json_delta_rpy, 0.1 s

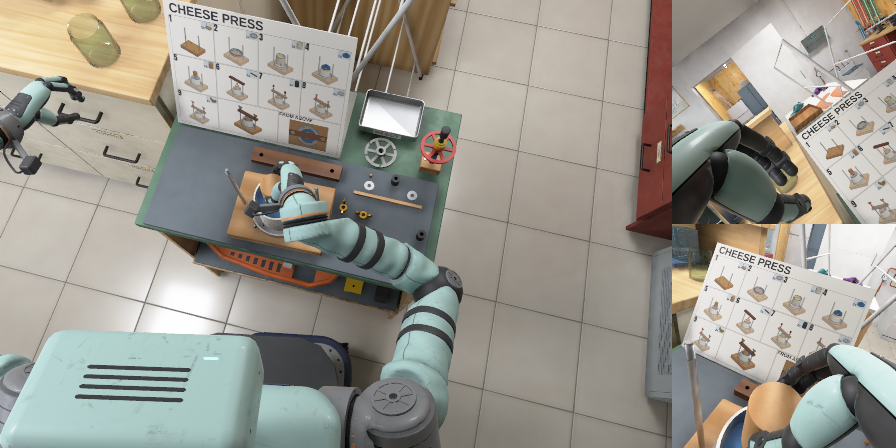R 465 -5 204, 9 51 -85, 98 -18 0, 41, tips 13 11 105, 18 64 105, 3 65 105. L 537 332 343, 37 -27 -89, -89 16 -42, 19, tips 13 -23 105, 18 -55 106, 3 -55 105. Base. Camera 132 -151 1069, 29 2 -96, 6 -100 0

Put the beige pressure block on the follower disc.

{"right": {"position": {"x": 0.5, "y": -1.1, "z": 0.1}, "rotation": {"roll": -0.6, "pitch": 0.0, "yaw": 0.0}, "grip": 0.33}}
